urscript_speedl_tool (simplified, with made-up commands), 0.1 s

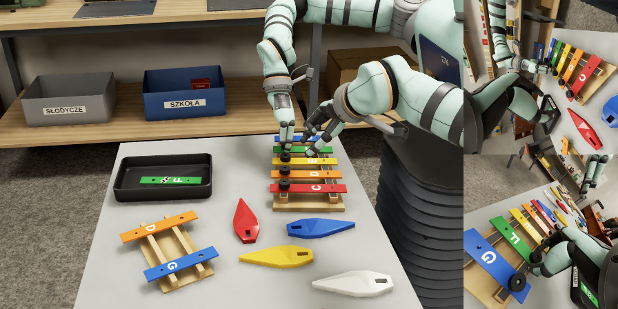R 100 548 942, 0 100 1, 2 1 -100, 18, tips 13 18 104, 13 61 105, 5 36 62. L 120 443 758, -57 82 -2, 5 0 -100, 23, tips 12 -15 104, 13 -64 105, 6 -37 62. Camera 1395, -2 52 86, 100 4 0

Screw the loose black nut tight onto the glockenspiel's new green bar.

right: speedl(in_tool([0.000, 0.000, 0.000, 0.00, 0.02, -2.15]), a=5)
right: rq_move(198)
right: set_thumb([0.000, 0.000, 0.000])
right: set_index([0.000, 0.000, 0.000])
right: set_middle([0.000, 0.000, 0.000])
left: speedl(in_tool([-0.001, -0.004, 0.001, 0.00, 0.00, 0.00]), a=5)
left: rq_move(183)
left: set_thumb([0.000, 0.000, 0.000])
left: set_index([0.000, 0.000, 0.000])
left: set_middle([0.000, 0.000, 0.000])
